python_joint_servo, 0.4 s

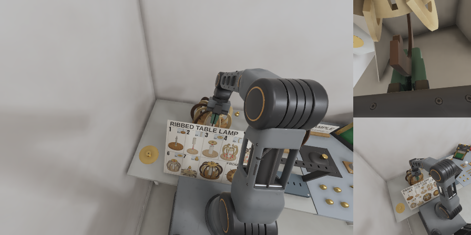R joints -7 24 102 7 80 14, 431 67 215, -43 7 -90, -17 -99 1, 4. Torso joints 476. Base. Camera 15 179 737, 61 10 -79, 17 -99 0
arm.servo_j([-0.120, 0.421, 1.773, 0.121, 1.388, 0.243])
arm.gripper.move(0.004)
torso.move(0.476)
base.move(0.000, 0.000, 0.000)

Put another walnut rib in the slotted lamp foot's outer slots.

arm.servo_j([-0.122, 0.451, 1.778, 0.118, 1.343, 0.220])
arm.gripper.move(0.000)
